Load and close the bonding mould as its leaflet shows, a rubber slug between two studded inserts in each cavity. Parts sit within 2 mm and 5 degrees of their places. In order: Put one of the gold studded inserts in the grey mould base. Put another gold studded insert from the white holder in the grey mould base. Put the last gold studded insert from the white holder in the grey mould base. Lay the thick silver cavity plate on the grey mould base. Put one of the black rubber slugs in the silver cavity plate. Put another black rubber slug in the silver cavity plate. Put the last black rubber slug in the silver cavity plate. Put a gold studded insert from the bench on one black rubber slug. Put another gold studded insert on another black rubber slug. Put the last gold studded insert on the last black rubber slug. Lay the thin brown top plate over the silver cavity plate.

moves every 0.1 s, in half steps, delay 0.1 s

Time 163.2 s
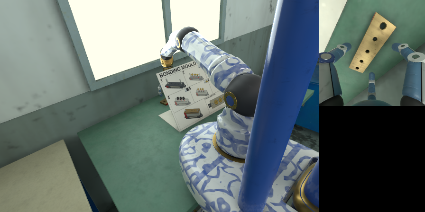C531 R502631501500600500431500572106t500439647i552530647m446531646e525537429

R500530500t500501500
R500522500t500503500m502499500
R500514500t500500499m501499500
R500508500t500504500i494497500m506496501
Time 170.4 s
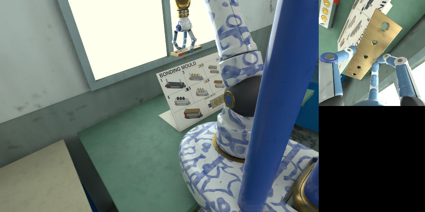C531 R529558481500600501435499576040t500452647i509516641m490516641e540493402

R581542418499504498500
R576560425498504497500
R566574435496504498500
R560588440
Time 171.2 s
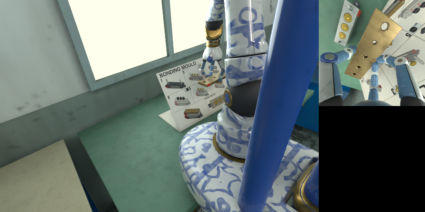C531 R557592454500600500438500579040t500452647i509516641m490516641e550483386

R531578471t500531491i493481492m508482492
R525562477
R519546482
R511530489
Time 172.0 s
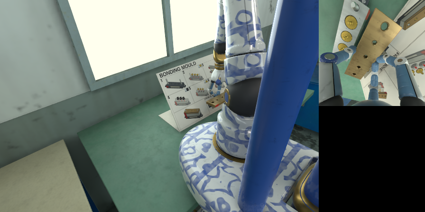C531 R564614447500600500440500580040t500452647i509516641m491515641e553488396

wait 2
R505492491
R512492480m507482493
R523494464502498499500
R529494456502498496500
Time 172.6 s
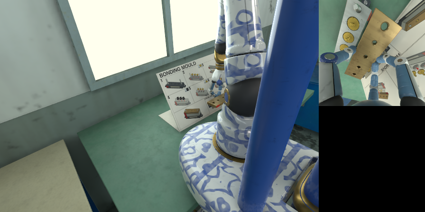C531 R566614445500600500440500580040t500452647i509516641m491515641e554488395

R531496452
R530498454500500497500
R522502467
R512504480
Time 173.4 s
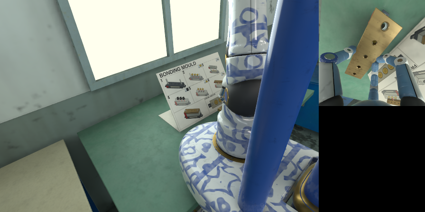C531 R574616433502600502439500579040t500452647i509515641m491515642e557485390

hold
hold
R500496500
R500498500
R500502500
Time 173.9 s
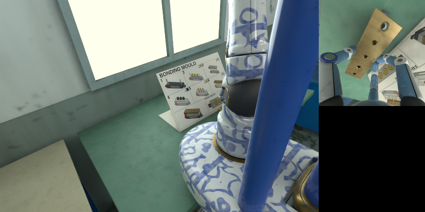C531 R574616434502600502439500579040t500452647i509515641m491515642e557485390

R499504498
R499504498i494480492m506481492
R502502499
R502502499
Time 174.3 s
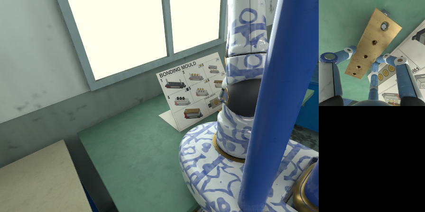C531 R574618434502600502439500579040t500452647i509515641m491515642e558486392

R500504500
R499504498
R499504498
R499504498
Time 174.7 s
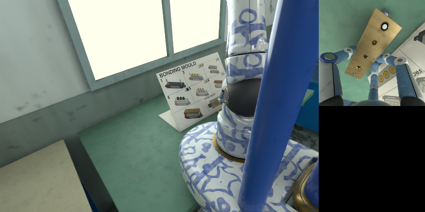C531 R574621434502600502439500579040t500452647i509515641m490515642e558487394

R500504500
R502504499
R500504497
R499500498
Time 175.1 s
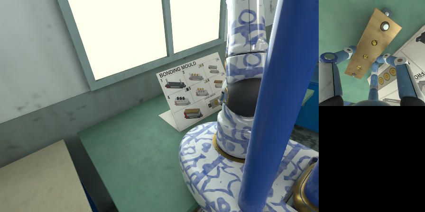C531 R574623434502600502439500579040t500452647i509515641m490515642e559488396

hold
hold
R500506497t500516498i495492497m505493497
Rt500499500i499500500m501500500
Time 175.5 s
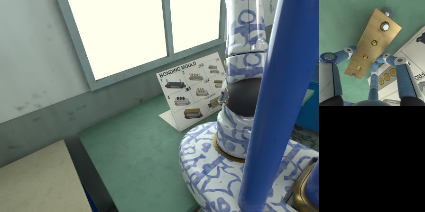C531 R574623434503600501439501579040t500452646i509515641m490515642e558489396

Ri501500500m499500500
R500504500t500498500i502500500m498500500
Rt500498500i503500500m497500500
R500498500t500498500i504500501m496500501
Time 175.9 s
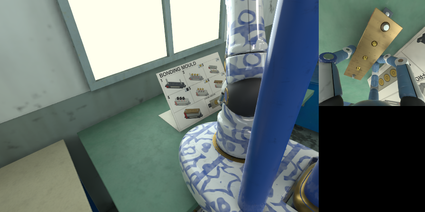C531 R574624434503600501439501579045t500449646i510517641m490517642e558489397

R500486500t500493500i517506503m483506503
R502474499t500488500i534512504m467514504
R500456497t500484500i537512503m464512503
R500438500t500487500i526508501m474508501
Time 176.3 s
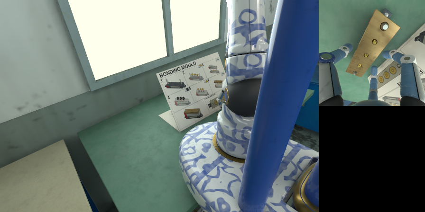C531 R574620433503600502439500579080t500439647i533525646m467526646e558487394

R498422501t500494500i512504500
R500414500500500500500t500501500m496501500
R501420502t500504500
R501432502t500504500i501500500m499500500
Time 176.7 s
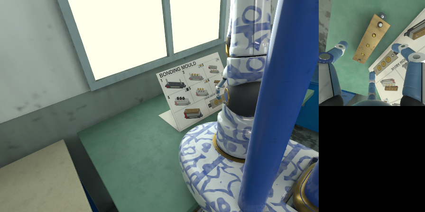C531 R574603433503600502439500579109t500431647i551530646m449530646e556481381

R500454500t500504500
R500470500t500504500
R500486500t500504500
Rt500504500
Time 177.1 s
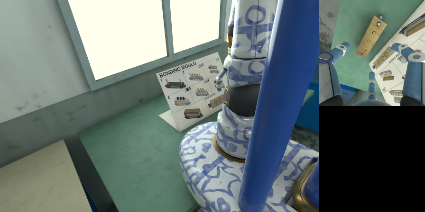C531 R574594433503600502439500579106t500437647i552530646m448530646e555479372

hold
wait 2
R500498503
R500500503
hold
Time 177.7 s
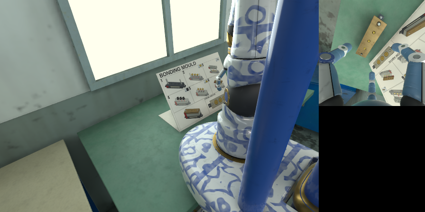C531 R574593434503600502439500579104t500440647i552530646m448530646e555478372

hold
hold
hold
hold
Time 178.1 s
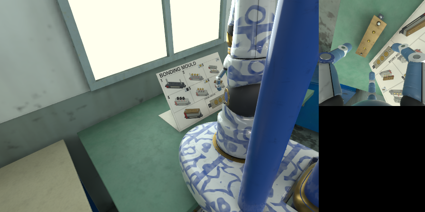C531 R574594434503600502439500579104t500440647i552530646m448530646e555479372

hold
hold
hold
hold
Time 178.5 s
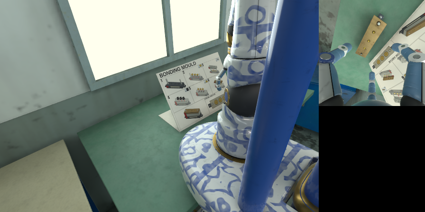C531 R574594434503600502439500579104t500440647i552530646m448530646e555479372

done
